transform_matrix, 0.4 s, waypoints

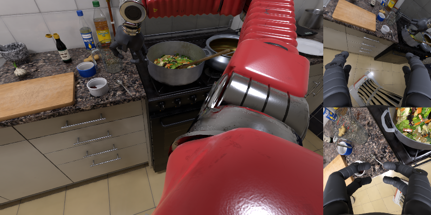R 453 -527 183, 42 -25 -87, -89 -29 -34, 25, tips 18 -20 131, 18 20 131, -18 20 131, -18 -21 131. L 426 5 299, 31 -68 -67, -63 -67 40, 126, tips 18 74 147, 18 -74 147, -18 -74 147, -18 74 147. Camera 63 -72 492, 33 -62 -71, -88 -47 0
right matrix: 0.163 -0.894 0.416 0.453 -0.923 -0.287 -0.255 -0.527 0.348 -0.343 -0.873 0.183; gripper: 0.025; thumb: 0.018 -0.020 0.131; index: 0.018 0.020 0.131; middle: -0.018 0.020 0.131; ring: -0.018 -0.021 0.131
left matrix: 0.715 -0.629 0.306 0.426 -0.298 -0.669 -0.681 0.005 0.633 0.396 -0.665 0.299; gripper: 0.126; thumb: 0.018 0.074 0.147; index: 0.018 -0.074 0.147; middle: -0.018 -0.074 0.147; ring: -0.018 0.074 0.147

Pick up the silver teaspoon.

right matrix: -0.321 -0.890 0.325 0.439 -0.941 0.261 -0.215 -0.550 0.106 -0.375 -0.921 0.164; index: 0.018 0.021 0.131; middle: -0.018 0.021 0.131; ring: -0.018 -0.020 0.131
left matrix: 0.714 -0.629 0.306 0.426 -0.298 -0.669 -0.681 0.005 0.633 0.395 -0.665 0.299
